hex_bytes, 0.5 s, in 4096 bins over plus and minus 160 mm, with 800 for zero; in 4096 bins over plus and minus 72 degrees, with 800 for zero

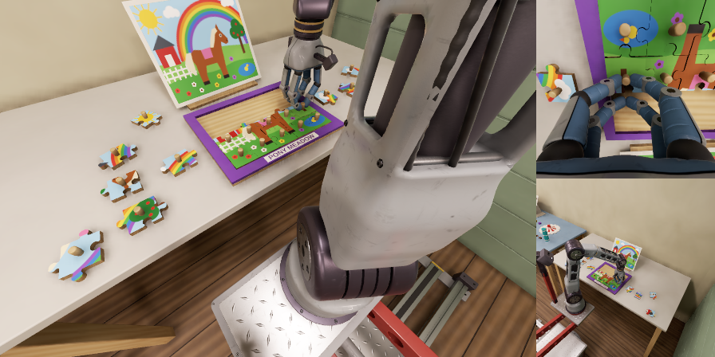R 82 293 495, -1 100 0, -82 -1 -57, 7, tips 18 -11 147, 18 12 147, -18 6 146, -18 -6 146. Base. Camera 328, 0 79 61, 100 0 0

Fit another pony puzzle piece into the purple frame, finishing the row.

806805812800800800DBF8007428298008ED8368008A482A80075A82A800800800
